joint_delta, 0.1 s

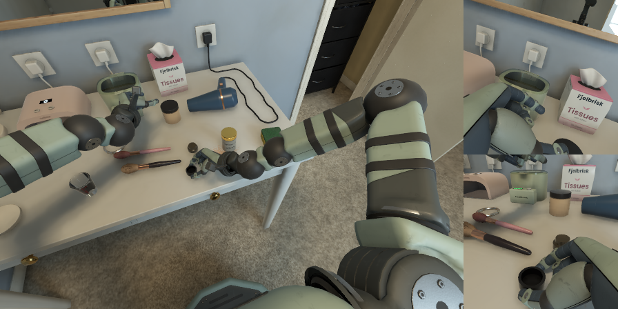R joints 107 43 43 123 -2 32 -16, 487 -45 13, 7 74 -67, 100 -9 0, 15, tips 13 21 104, 13 59 105, 6 38 53, -8 36 47. L joints 104 23 66 87 22 40 21, 697 19 140, 56 -71 -42, -79 -61 -1, 30, tips 12 -10 104, 13 -69 105, 5 -36 62, -8 -34 56. Torso joints 576. Camera 124 -27 542, 57 -22 -80, -36 -93 0

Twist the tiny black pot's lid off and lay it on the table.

R498500499499497500497485t501511498i501489498m500500500r500500500 L500500500500500500500499t500500500i500500500m500500500r500500501
